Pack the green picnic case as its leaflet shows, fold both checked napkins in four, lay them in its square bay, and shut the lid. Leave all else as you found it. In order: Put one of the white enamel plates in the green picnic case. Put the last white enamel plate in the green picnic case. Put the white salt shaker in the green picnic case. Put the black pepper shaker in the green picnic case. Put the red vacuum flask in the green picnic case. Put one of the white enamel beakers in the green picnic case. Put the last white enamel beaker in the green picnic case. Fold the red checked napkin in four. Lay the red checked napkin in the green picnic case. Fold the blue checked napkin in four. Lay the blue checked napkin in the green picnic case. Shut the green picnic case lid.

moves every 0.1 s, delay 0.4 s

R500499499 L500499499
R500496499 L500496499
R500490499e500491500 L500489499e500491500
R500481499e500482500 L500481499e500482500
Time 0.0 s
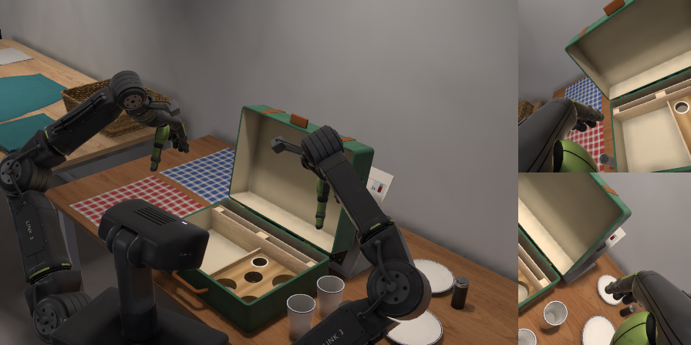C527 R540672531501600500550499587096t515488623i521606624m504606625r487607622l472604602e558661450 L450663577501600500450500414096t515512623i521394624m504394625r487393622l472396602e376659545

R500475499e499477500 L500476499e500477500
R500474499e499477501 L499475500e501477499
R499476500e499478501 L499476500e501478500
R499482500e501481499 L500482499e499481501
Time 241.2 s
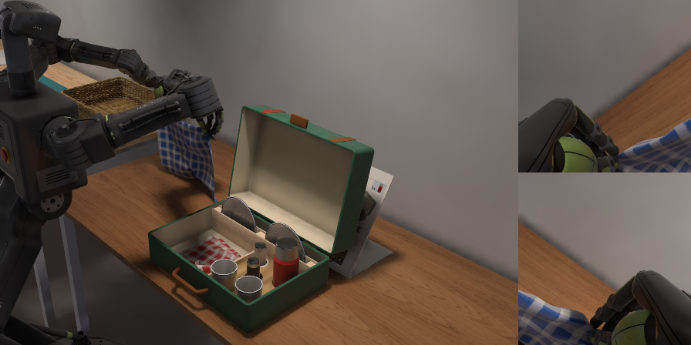C527 R464698699507600506574491566000t515536625i523550626m504551625r488547622l472549610e465638606 L426698741507600506426509434000t516462625i522450626m504450626r487454622l472451609e329648746

R479522481500500499500 L479522481
R479521481501500499500 L480521480501500499500
R480520481 L481520481e499512500
R481520481500500499500 L481520482501500500500e500510501
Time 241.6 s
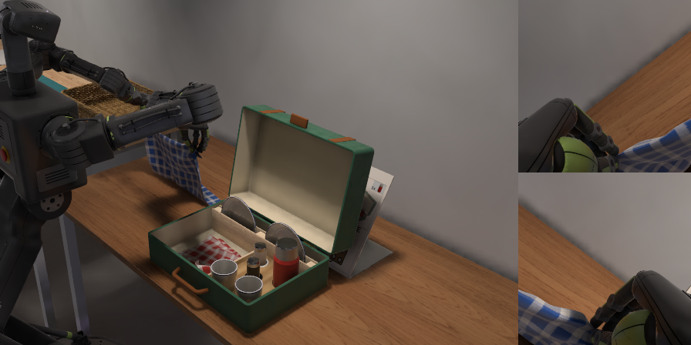C527 R452710689511599510574485566000t515536625i523550626m504551625r488547622l472549610e467641604 L414710730511599509426514434000t516462625i522450626m504450626r487454622l472451609e324653747

R483518483 L483518484501500500500
R486514487 L486514487
R491509492501500500500 L491508491500500499500
R495504495 L495504495
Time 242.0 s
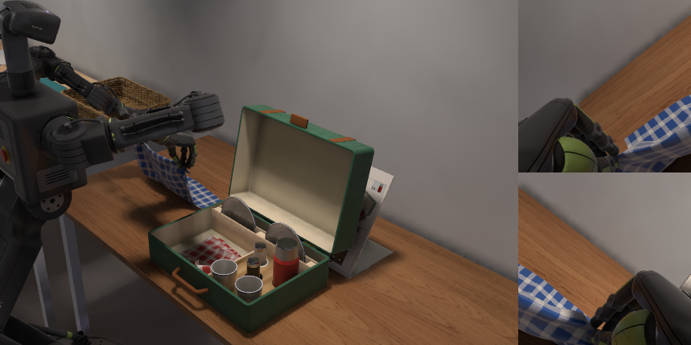C527 R444720681512599511574484566000t515536625i523550626m504551625r488547622l472549610e468648606 L405720722512599510426516434000t516462625i522450626m504450626r487454622l472451609e322659747

hold
L500499499
hold
hold
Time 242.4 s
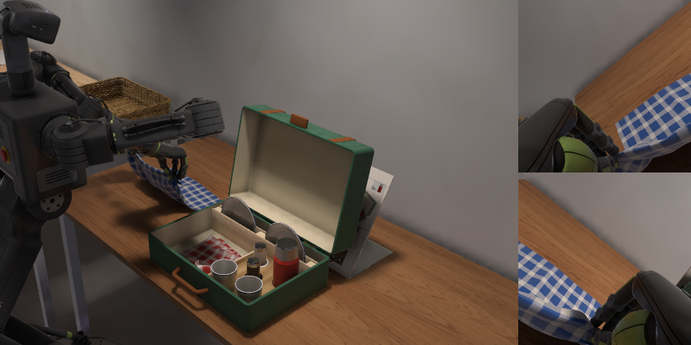C527 R438726676513599512573483566000t515536625i523550626m504551625r488547622l472549610e468653609 L400726717513599511426517434000t516462625i522450626m504450626r487454622l472451609e321664747

hold
hold
hold
R504505499500500499500e501500499 L504504500502500499500
R509510500501500498500e501503499 L509510501
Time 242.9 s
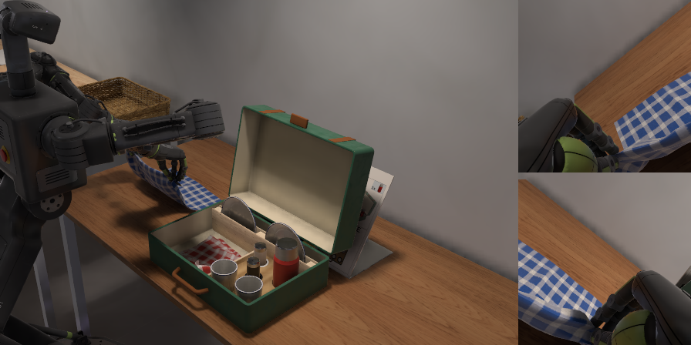C527 R438727675513598512573483566000t515536625i523550626m504551625r488547622l472549610e468653609 L399727717513599511426517434000t516462625i522450626m504450626r487454622l472451609e321664747

R516514503502500497500 L515515505503500498500
R521516507503500497500 L521516509503500497500
R525516513503500497500 L524515515503500497500
R526513518503501497500e500507502 L526511519503500497500e512504499
R526511519502501497500e499505505 L525510520502501497500e513501498
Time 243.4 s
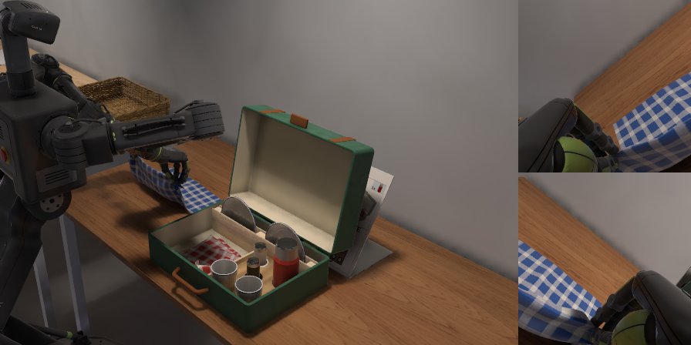C527 R440729676515598513573481566000t515536625i523550626m504551625r488547622l472549610e468654608 L402730718514598513427519435000t516462625i522450626m504450626r487454622l472451609e323666747

R524509520502501498500e499506505 L524509521502501498500e511503498
R522509520e498506506 L523508520e510505498
R520510518501500499500e498506507 L520510518e509506498
R515513512499500500500e498507506 L514513512499500500500e510507497
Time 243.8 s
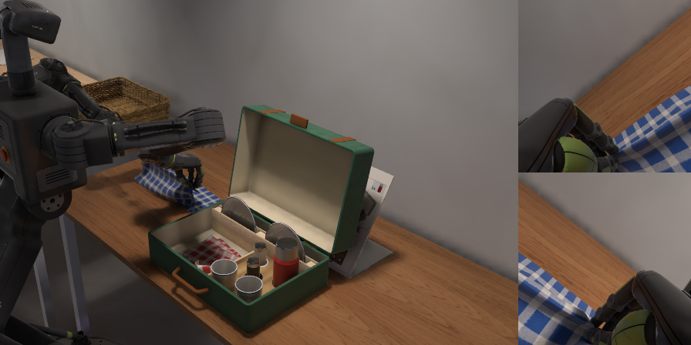C527 R451736682519597516573475564000t515536625i523550626m504551625r488547622l472549610e468658608 L413736725518597517427525436000t516462625i522450626m504450626r487454622l472451609e329669746

R508516506498500503500e498508506 L508516507498500502500e508504498
R502519502495500507500 L502519502495500506500
R500519500492500509500 L500520500492500509500
R499515499491500510500 L499516499491500510500
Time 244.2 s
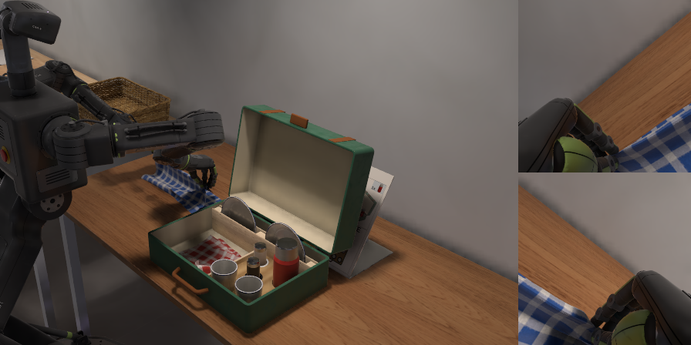C527 R461741691521596517572474564000t515536625i523550626m504551625r488547622l472549610e468661610 L423741733519597518427526437000t516462625i522450626m504450626r487454622l472451609e333671746

R499510499493500509500 L499510498492500509500
R499504499496500505500 L499504499495500505500
L500500499498500502500
hold
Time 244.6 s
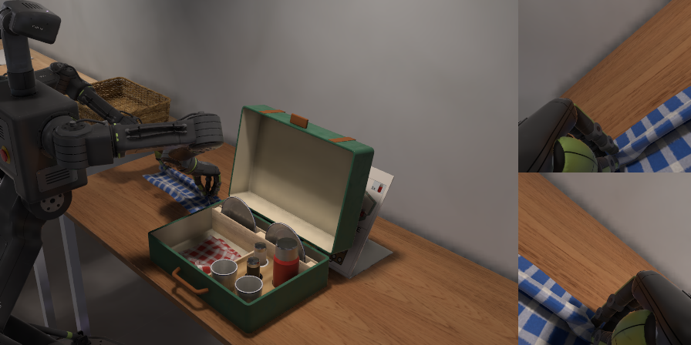C527 R462750691510599508575488565000t515536625i523550626m504551625r488547622l472549610e467663613 L424750734509599509425513435000t516462625i522450626m504450626r487454622l472451609e337672745

hold
L499499499
R500500499 L499500499
R501503500499500502500 L500503500498500501500
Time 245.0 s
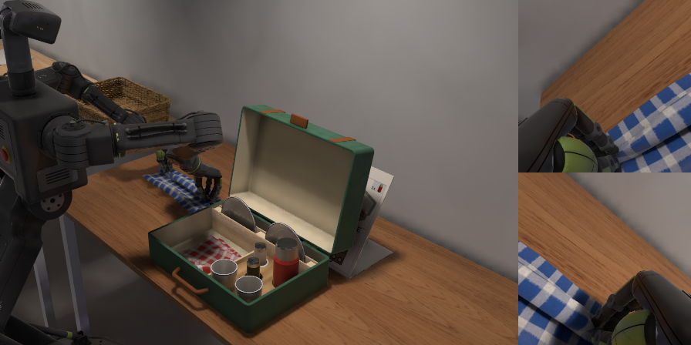C527 R462752691503600502575496566000t515536625i523550626m504551625r488547622l472549610e466663614 L424752734502600503425504434000t516462625i522450626m504450626r487454622l472451609e339672744

R502506501498500503500 L502507502497500503500
R502505501499500503500 L502506501
R501503500 L500503499499500501500
R500502499500500500500
R499502499 L499499500
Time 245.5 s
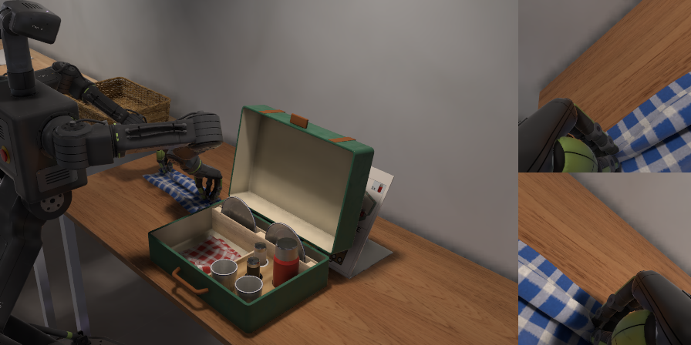C527 R462753691502600501575498566000t515536625i523550626m504551625r488547622l472549610e466663614 L424753734501600501425502434000t516462625i522450626m504450626r487454622l472451609e339672744

hold
hold
hold
hold
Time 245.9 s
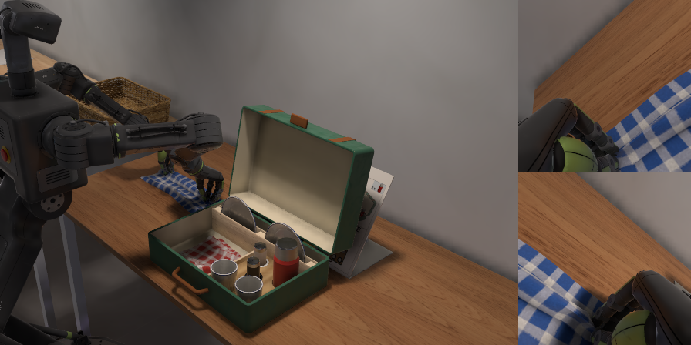C527 R462755692500600500575500566000t515536625i523551626m504551625r488547622l472549610e466664614 L424754734500600500425499434000t516462625i522450626m504450626r487454622l472451609e340672744

Rt502517494i497492497m501498498r499503501l499502500 L499499499t501483494i498508497m500503498r500496500l499497501
Rt501501498i499507501m500511501r499512502l497511502 Lt500500498i499492501m499489500r499485502l497487502
Rt501483500i499522501m500525501r499530502l498525502 Lt500519500i499476501m500476501r498471501l498475501
Rt501475500i499526500m500527500r500527500l502530499 Lt500527500i500472500m500473501r499471500l500474500
Rt500477500i499528498m500522499r501517498 Li499481499m501484499r501482498
Rt500489499i499522497m500516498r501509498 Li499490498m500491498r502492499l501490498
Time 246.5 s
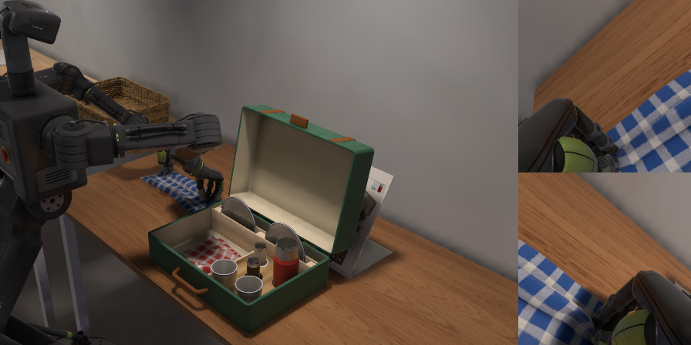C527 R462755692500600500575500566000t514537625i522551626m504552625r487549622l472551610e466664614 L424754734500600500425500434000t515462625i522449626m504449626r487451622l471449610e340672744

Ri499516497m500510499l501504499 Lr501497499l502494498
Rt500499500i500506500 Li500497500m500497500l502496499
Ri501496501l500501500
Ri501492502m501500501
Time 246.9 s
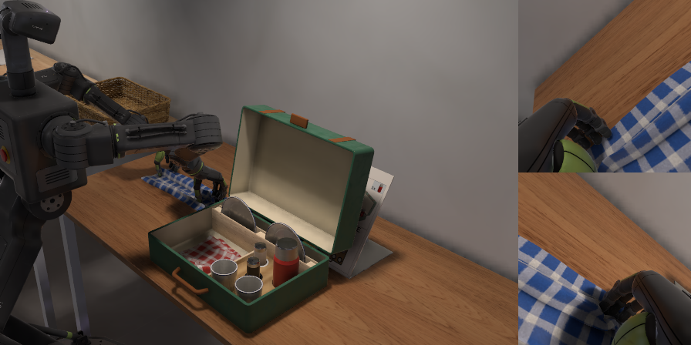C527 R462755692500600500575500566050t515514624i521579625m504580625r487578622l472582610e466665614 L424754734500600500425500434048t515486625i521422626m504423626r487420622l470421611e340672744

Rt500506500i500495501m500500501r500499500l500499500 L500499499
R499501499t500513499i500494501m500497501 L500501499
Rt501519497i500492500m500495500l500499500 L500502499
Rt501514498i500492500m500495500r500497500l500498500 L499502499
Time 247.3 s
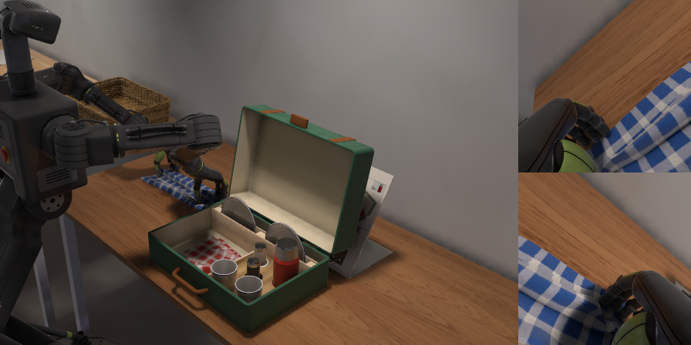C527 R462755692500600500575500566059t515513624i521586624m504587624r487582622l473584609e466665614 L424754734500600500425500434054t515488625i521418626m504419625r487418621l472416609e340672744

R499502498t500506499m500495500r500495500l500495500 L499502499
Rt499482502i500504500m500498501r500501500l500501500 L499502499
L500502499
Ri500506500m500500501
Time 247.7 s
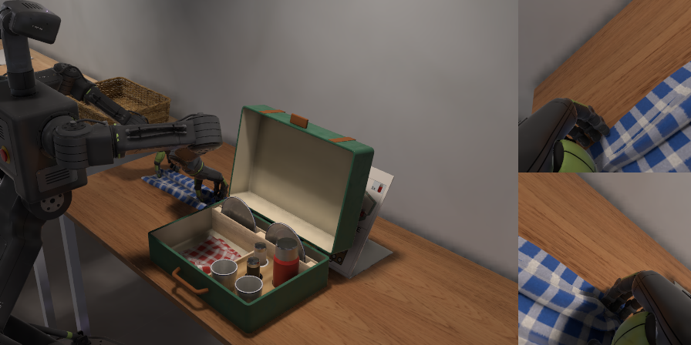C527 R463755692501600501575499566038t516528622i521579625m504583625r487581622l473583609e466665614 L424755734500600500425500434054t515488625i521418626m504419625r487418621l472416609e340673744

L499503499
R499503499t500497500
L499502499t500499500m500499500
hold
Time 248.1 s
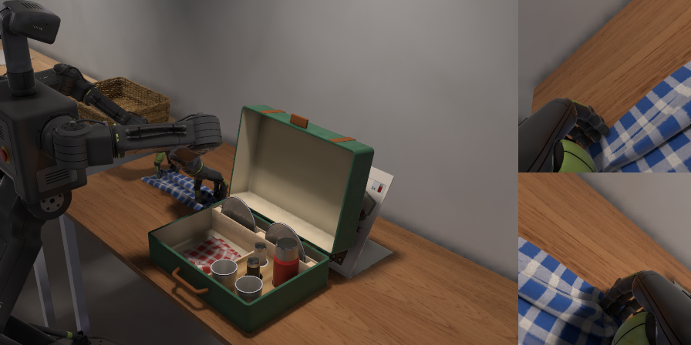C527 R462755692501600501575499566051t515515624i521581625m504581625r487581622l473583609e466665614 L424756734500600500425500434054t515488625i521419626m504419625r487418621l472416609e340673744

R499502498 Li501500500
hold
Ri500500501
Rt500500501m499501501 Lt500498500
Ri501499500
Rt500501500
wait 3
R499500498502500498500i500499500 L499499499503500497500
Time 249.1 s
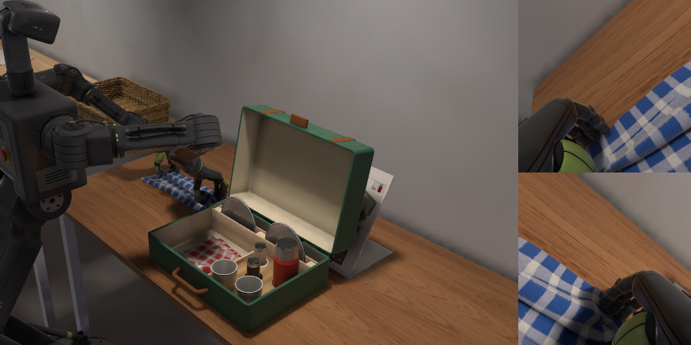C527 R462755692501600501575499566055t515511625i521583626m504581625r487581622l473583609e466665614 L424756734500600500425500434054t515488624i521419625m504419625r487418621l472416609e340673744

R499497498505501495500m500501500 L499496499506500494500m499499500
R502496500505501494500i499500500 L501495501506500493500t501498500
R504496504504500495500m501500499 L504495502505501494500i499500500m500501500
R506497506503500497500 L505497505504500496500t501500500m501501500
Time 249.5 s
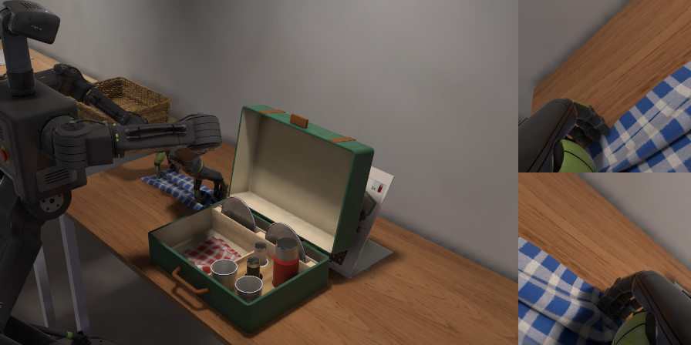C527 R462755692501600501575499566054t515512624i522582625m504581625r487581622l473583609e466665614 L424756734500600500425500434054t515488624i521419625m504419625r487418621l472416609e340673744

R507498506502500498500 L507498506t500501500
R508499507 L508498507
R508499507 L508498507
R507499506 L507499507
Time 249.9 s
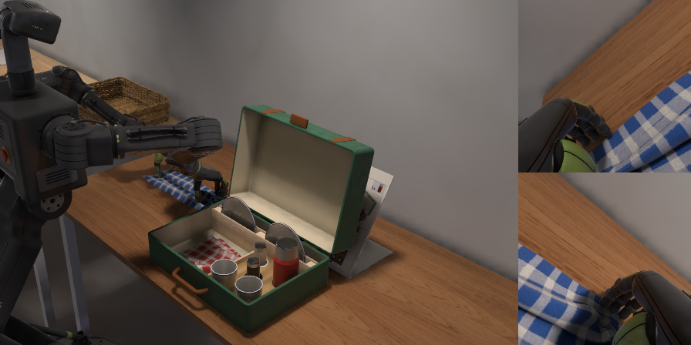C527 R463754692508600506575490565054t515512624i521581625m504582626r487581622l473583609e466667613 L425754735508599506425510435053t515487624i522419626m503418625r487418621l472416609e338675744

R505499505e498498506 L506499505
R503499502 L503498502
L501498500
R500499499
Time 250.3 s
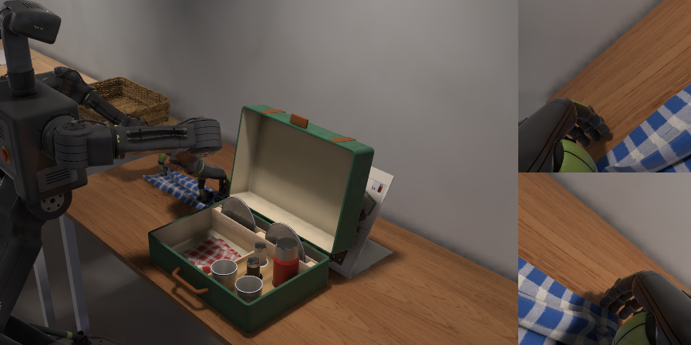C527 R467754696510599508575487565054t515512624i521581625m504582625r487581622l473583609e466667614 L429754739510599509425513435053t515487624i521419625m504419625r487418621l472416609e340676743

hold
hold
hold
hold
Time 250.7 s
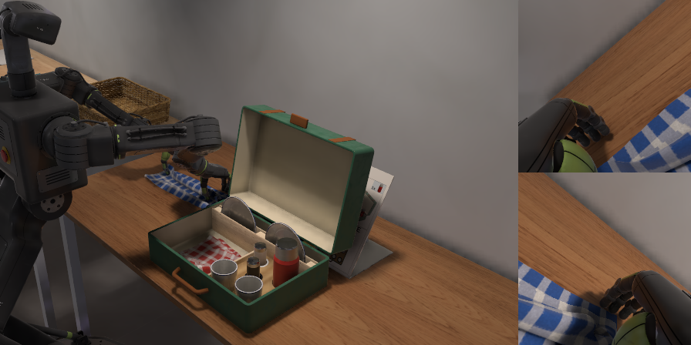C527 R469754697510599508575487565054t515512624i521581625m504582625r487581622l473583609e465667616 L431754740510599509425513435054t515488624i521419625m504419625r487418621l472416609e341676743

R498499499499500502500t500505500i500495500m500495500r500495500l500495500 L498499498499500501500t500495500i500505500m500505500r500505500l500505500e502495500
R498499498498499503500 L496500496497499503500
R498499498497498504500t500505500i500495500m500495500r500495500l500495500 L495499495496499504500t500495500i500505500m500505500r500505500l500504500
R498500497496498504500t500504500i500495500m500495500r500495500l500495500 L494500495496499505500t500496500i500505500m500505500r500505500l500505500
R497499498496499504500t500504500i500495500m500496500r500495500l500495500 L495499496496498505500t500496500i500505500m500505500r500505500
R497498498497499503500t500504500i500495500m500496500r500495500l500495500 L496500496496499504500t499496500i500505500m500505500r500505500l500505500
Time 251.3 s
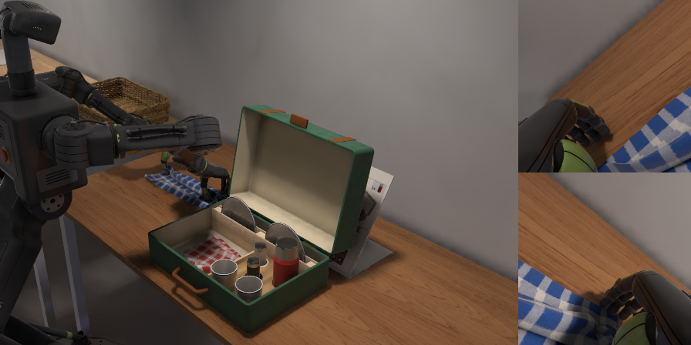C527 R469754697509599508575488565052t515513624i521580626m504581625r487580622l473582609e465666616 L430754740509599508425513435051t515487624i521420626m504420625r487419621l473418609e341675743

Rt500504500i500495500m500496500r500495500l500495500 Lt499496500i500505500m500505500r500505500l500505500
R500499499500500501500t500504500i500494500m500496500r500495500l500495500 Lt500496500i500506500m500505500r500505500l500505500
Rt500504500i500494500m500496500r500495500l500495500 Lt500495500i500506500m500505500r500505500l500505500
Rt500504500i500494500m500496500r500495500l500495500 Lt500495500i500506500m500505500r500505500l500505500
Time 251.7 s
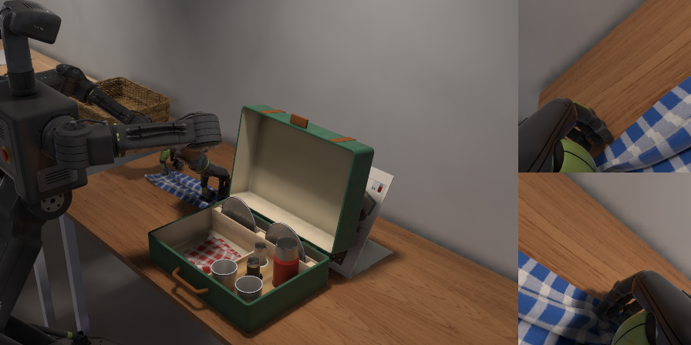C527 R467754696502600502574497567038t515520624i521572626m504573625r487572622l473574609e465664616 L428754738502600502426503432037t516480625i521428626m504428625r487427621l472425609e342673743

Rt500505500i500494500m500496500r500494500l500495500 Lt500495500i500506500m500505500r500505500l500505500
Rt500505500i500494500m500496500r500494500l500495500 Lt500495500i500506500m500505500r500505500l500505500
Rt500505500i500494500m500496500r500494500l500495500 Lt500495500i500506500m500505500r500505500l500505500
Rt500505500i500494500m500496500r500494500l500495500 Lt500495500i500506500m500505500r500505500l500505500
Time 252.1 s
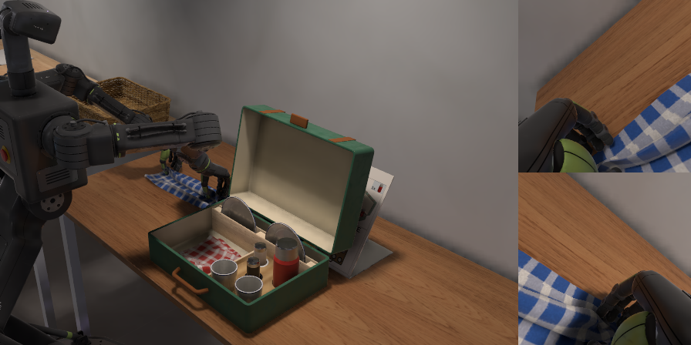C527 R467754696501600502574498568027t515524624i521565626m504568625r487566622l473568609e465664616 L428754738501600501426501433025t515475625i521435626m504434625r487434621l472432609e342673743

Rt500505500i500494500m500496500r500494500l500495500 Lt500495500i500506500m500505500r500505500l500506500
Rt500505500i500493499m500496500r500494500l500495500 Lt500494500i500507500m500505500r500505500l500506500
Rt500505500i500493499m499496500r500494500l500495500 Lt500494500i500507499m500505500r500505500l500506500
Rt500506500i500494499m499496500r500494500l500495500 Lt500494500i500506499m500505500r500505500l501506500
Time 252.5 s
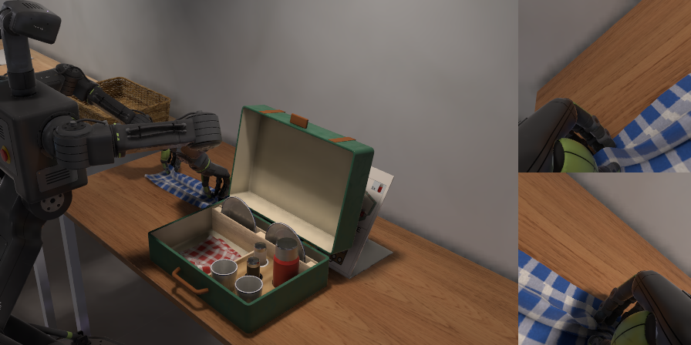C527 R467754696501600502574498568015t515530625i521558626m504563625r487558622l472561609e465664616 L428754738501600501426501433012t515469625i521443626m504441625r487440621l472438609e342673743

Rt500507499m500495500l500494500 Lt500493500m500505500r500505500l501506500
Rt500508499i500496499m500495500r500497499 L499499499t500492499m500505499r500505500
Rt500509499i500498499m500495500 Lt500491497i500505498m500501499r500504500
R499499499t500503499m500495500 Lt501485495i499509497m500503498
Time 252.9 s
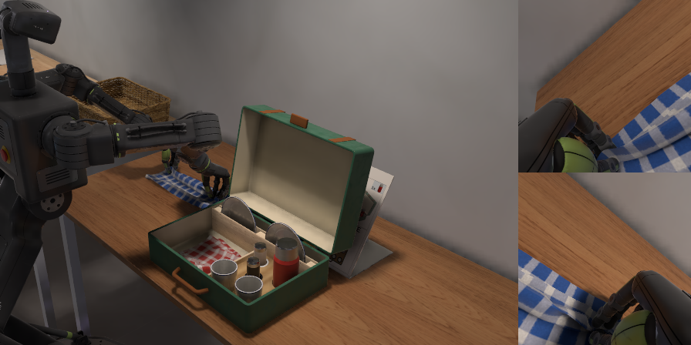C527 R467754696501600502574498568005t515534625i521551626m504558625r487551622l472555609e465664616 L428754738501600501426501433001t515464625i521449626m504447626r487447622l472446609e342673743

Rm500494500 Lt502479492i499513495m500505497
Rt500508498i500498499m500499499 Lt502478492
Rt501516496i500495498m501499498
Rt502522493i499493497m501497497
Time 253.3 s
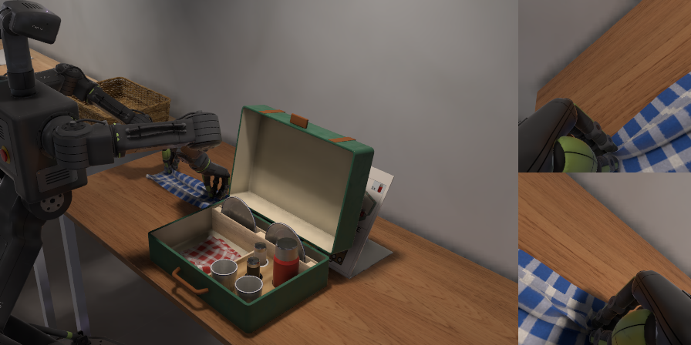C527 R467754696501600502574498568001t515536626i521550626m504553626r487547621l472550609e465664616 L428754737501600501426501433000t515462626i521448626m504450626r487452622l473451609e342673743

Rt502525491i499490496m501495498
R500500498
Rm500496498
Ri497491496
R499500499499500500500
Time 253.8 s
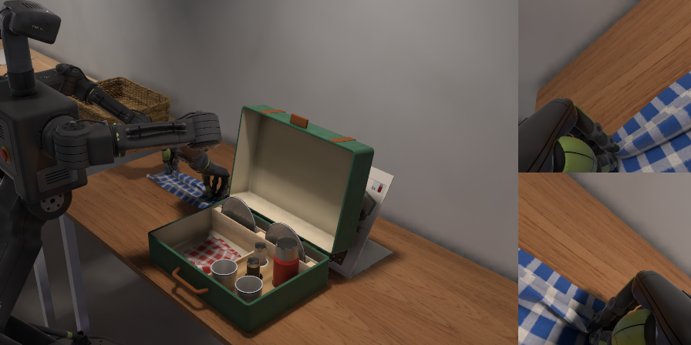C527 R467754696501600502574498568000t515535626i521548625m504551625r487547621l472549609e465664616 L427754737501600501426501433000t515460625i524449626m504450625r487453622l473451609e342673743

hold
R500500499
hold
R500496499 L500495499
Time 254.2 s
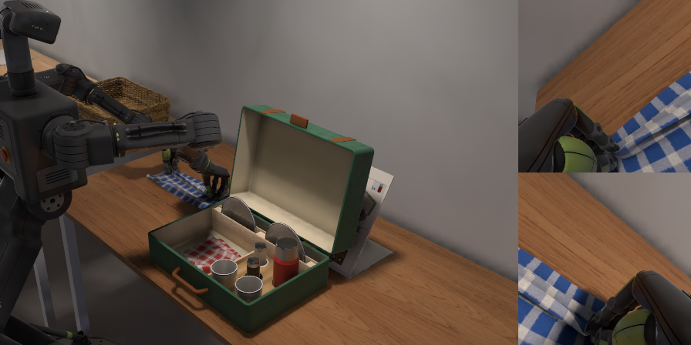C527 R467754696501600502574498568000t514537626i523547625m504550625r487547621l472549609e466664616 L427754737501600500426501433000t515460625i524449626m504450625r487453622l473451609e342673743

R500489499 L500488500
R500483499 L500483500
R499481499 L499481499
R499484500 L499485499
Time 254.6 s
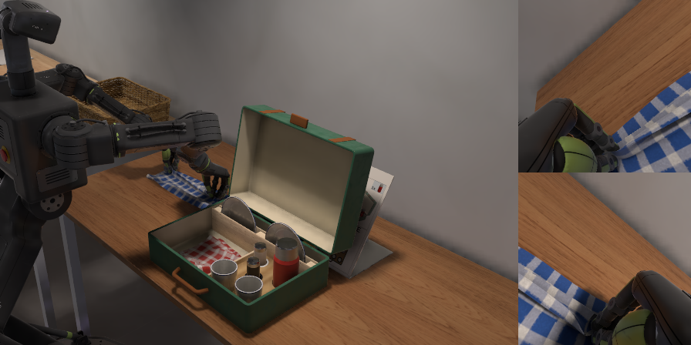C527 R467754696501600501574499568000t512537625i521547625m504550625r487547621l472549609e465664616 L427754737501600500426501433000t515460625i524449626m504450625r487453622l473451609e342673743

L499492500
hold
hold
R499499499
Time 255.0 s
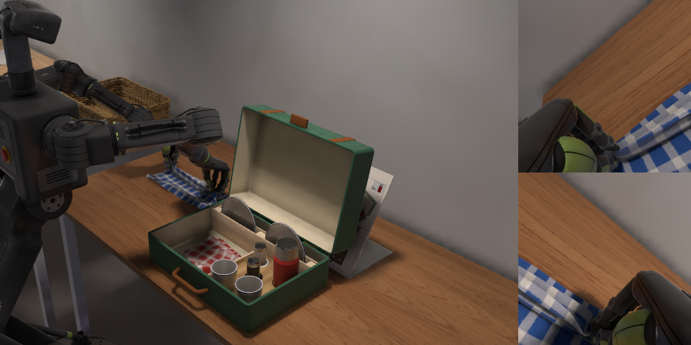C527 R467747696501600501574499568000t512537625i521548625m504550625r487547621l472549609e466660615 L428748737501600501426501433000t515460625i524449626m504450625r487453622l473451609e341670744

hold
R498496497 L498496497
R496492495e500493499 L496492495500500501500e502494500
R493486492499500501500e501488497 L493485492499500502500e498488502
R489480488498500502500e502484493 L489477488498500503500e496485503
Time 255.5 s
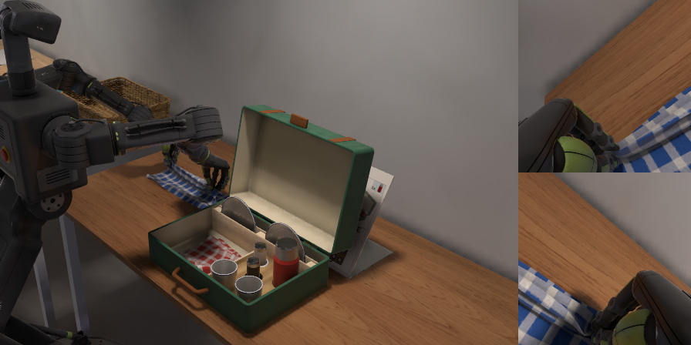C527 R467747696501600501574499568000t512537625i521548625m504550625r487547621l472549609e466659614 L428747738501600501426501433000t515460625i524449626m504450625r487453622l473451609e341669744

R485476484497500503500 L486473484497500503500e492484503
R482475481496500504500 L483473481497500504500e492484503
R480477479496500505500 L479477478496499505500
R478480477495499506500 L477481475494499506500
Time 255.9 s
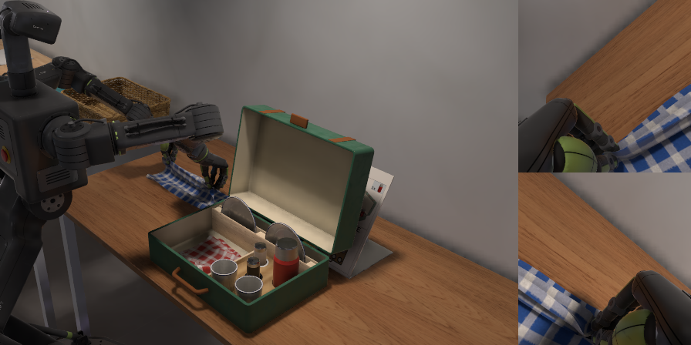C527 R466744694500600500574500568000t512537625i521548625m504550625r487547621l472549609e466656613 L426744736500600500426500433000t515460625i524449626m504450625r487453622l473451609e340667744

R477486474493498506500 L476487473493498507500
R476491474493497507500e500489489 L475492471494498507500e498492501
R476499474493497507500e500494492 L474500471494498507500e499495501
R476507473493498507500e501500494 L474507472493498507500e499502500
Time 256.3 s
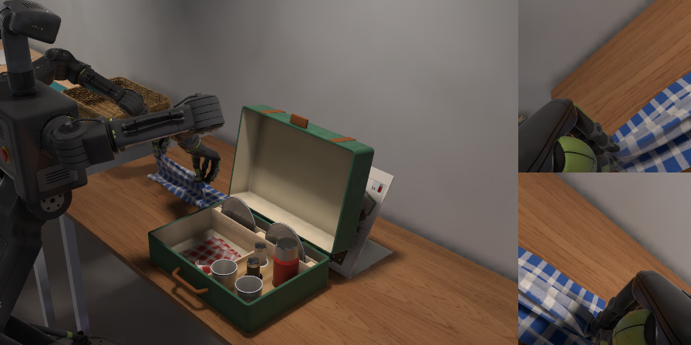C527 R459735688496600496574506567000t512537625i521548625m504550625r487547621l472549609e467648608 L420734729495600496426494433000t515460625i524449626m504450625r487453622l473451609e336660746

R477513474493498507500 L475512473493498507500e499506501
R478516476493498507500 L476516474494498506500e501509500
R479517478494498506500 L478518476494498505500
R481519480495499504500 L480518479495499505500
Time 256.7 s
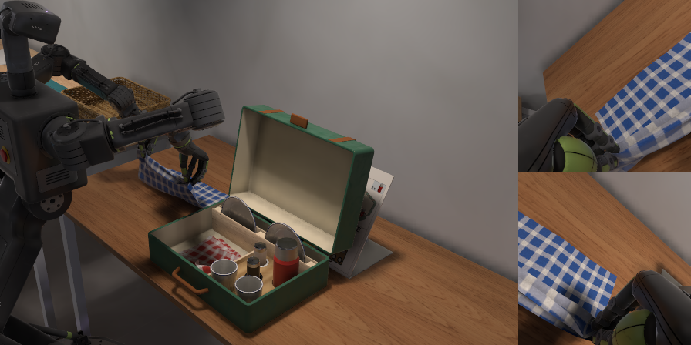C527 R449730677487598487570518569000t512537625i521548625m504550625r487547621l472549609e468644603 L409730718486598487430481432000t515460625i524449626m504450625r487453622l473451609e334657746

R484518483497500503500 L482517481497500504500
R485518484497500503500 L484519482497500503500i496513495
R486517485498499503500 L486519483497499502500
R486517485498499502500 L486518484498499502500
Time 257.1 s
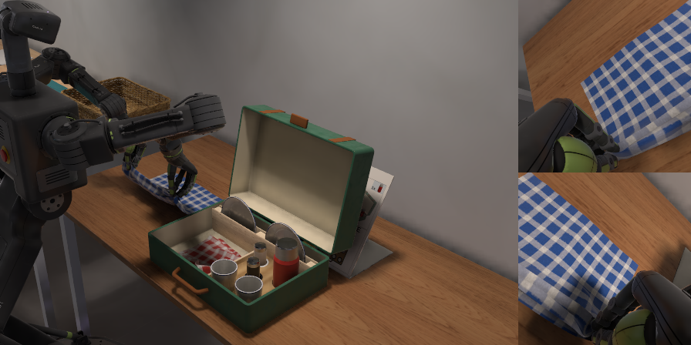C527 R438737665477594476565534568000t512537625i521548625m504550625r487547621l472549609e469647601 L397737705477594476435467432000t515460625i524449626m504450625r487453622l473451609e334661746

R489514487498500501500 L488514487498500502500
R491510491498500501500 L491510491
R495505495 L494505495e502501499
R498501498 L497502497
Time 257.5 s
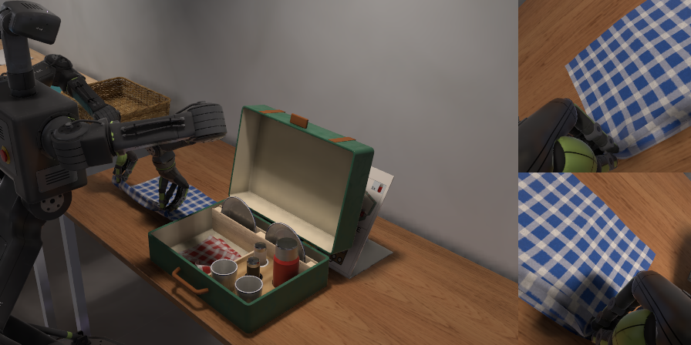C527 R431745658473592472563539567000t512537625i521548625m504550625r487547621l472549609e469653602 L390745697472592472437460433000t515460625i522449626m504450625r487453622l473451609e334667746

hold
hold
hold
hold
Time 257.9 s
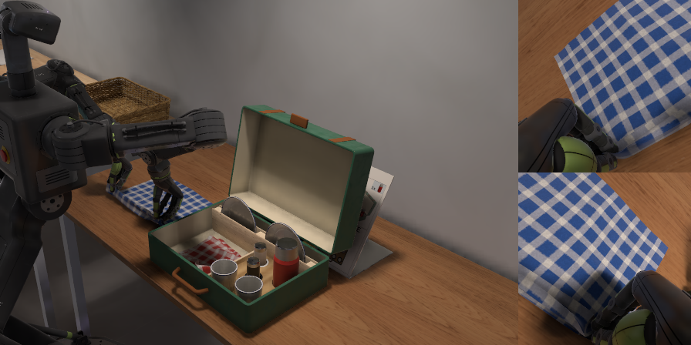C527 R428750654471591469562542566000t512537625i521548625m504550625r487547621l472549609e470656602 L385750693471591470438458434000t514460625i522449626m504450625r487453622l473451609e335670745

hold
hold
R500499500
hold
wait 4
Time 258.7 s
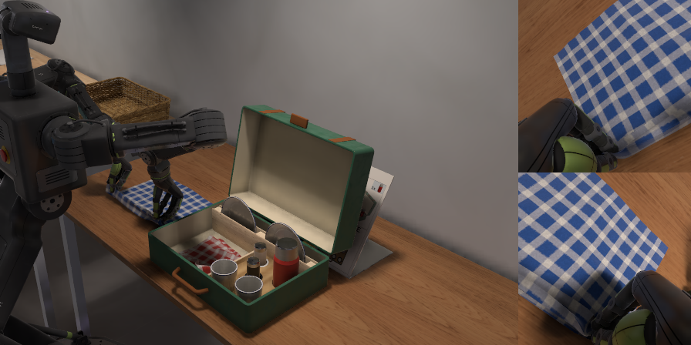C527 R428750654471591469562542566000t512537625i521548625m504550625r487547621l472549609e470656602 L385750693471591470438458434000t514460625i522449626m504450625r487453622l473451609e335670745

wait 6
R494501493508500493500e501511495 L495501495508500493500
R489504488515500485500 L490503491515501486500
R486504485518501483500e501540490 L488504487518501482500
R487503487518501484500e498547490 L490503487517501483500
R493502492512501490500e498532492 L494501491511500489500
hold
